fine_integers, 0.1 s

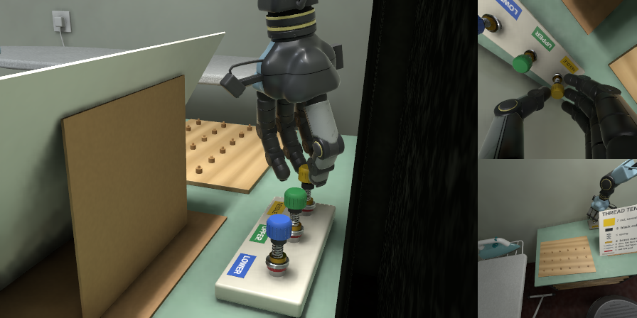R 802 37 858, 17 12 -98, -58 81 0, 23, tips 0 -24 175, 30 20 177, 0 23 178, -30 20 177. Camera 843 -566 1077, -21 92 -34, 97 23 2
80188,3737,85770,-9019,28034,920,2321,0,-2399,17535,3034,1963,17721,0,2251,17802,-3034,1973,17705

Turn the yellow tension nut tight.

80116,3842,85846,-4153,29070,368,805,0,-1894,17378,3034,1827,17700,0,1804,17711,-3034,1936,17690
